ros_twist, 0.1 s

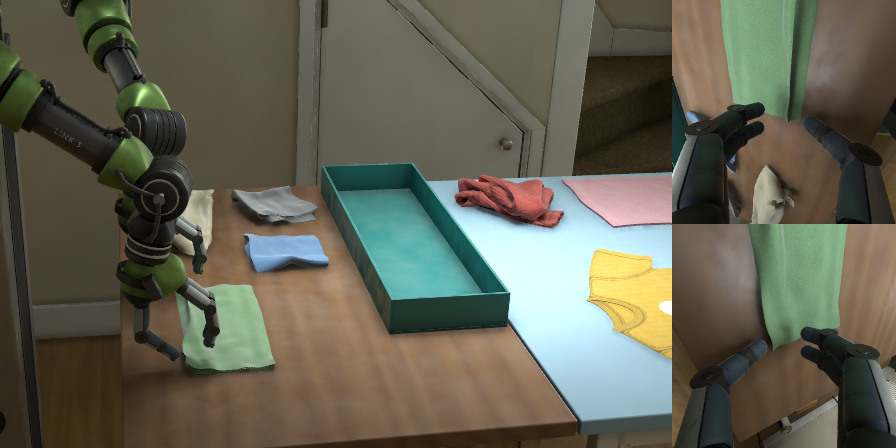R 186 -236 45, 42 0 -91, 91 0 42, 36, tips 0 -27 145, 12 26 146, -12 26 146. L 183 -5 45, 42 0 -91, -91 -1 -42, 43, tips 0 31 145, 12 -29 146, -12 -29 146. Base. Camera 127 -1543 788, 18 90 -39, 98 -18 4

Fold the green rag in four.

right_twist: {linear: {x: 0.055, y: -0.009, z: 0.047}, angular: {x: 0.05, y: 0.15, z: 0.00}}
right_gripper: {position: 0.037}
right_thumb: {thumb_x: 0.000, thumb_y: 0.000, thumb_z: 0.000}
right_index: {index_x: 0.000, index_y: 0.000, index_z: 0.000}
right_middle: {middle_x: 0.000, middle_y: 0.000, middle_z: 0.000}
left_twist: {linear: {x: 0.002, y: -0.017, z: 0.038}, angular: {x: -0.07, y: 0.06, z: 0.26}}
left_gripper: {position: 0.044}
left_thumb: {thumb_x: 0.000, thumb_y: 0.000, thumb_z: 0.000}
left_index: {index_x: 0.000, index_y: 0.000, index_z: 0.000}
left_middle: {middle_x: 0.000, middle_y: 0.000, middle_z: 0.000}
cmd_vel: {linear: {x: 0.000, y: 0.000}, angular: {z: 0.00}}
